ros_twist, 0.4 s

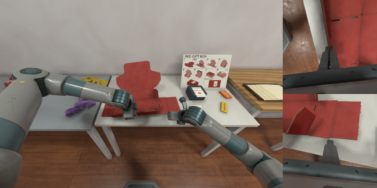R 547 -190 838, 55 17 -82, 9 -99 -14, 0. L 547 44 864, 34 -19 -92, 94 6 34, 3. Base. Head 0 43. Camera 137 0 1436, 73 0 -69, 1 -100 0

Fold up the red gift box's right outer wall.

right_twist: {linear: {x: 0.044, y: 0.001, z: -0.017}, angular: {x: 0.02, y: 0.01, z: 0.01}}
right_gripper: {position: 0.000}
left_twist: {linear: {x: 0.001, y: -0.011, z: -0.020}, angular: {x: 0.22, y: -0.01, z: 0.01}}
left_gripper: {position: 0.000}
cmd_vel: {linear: {x: 0.000, y: 0.000}, angular: {z: 0.000}}
head: {pan: 0.00, tilt: 0.00}
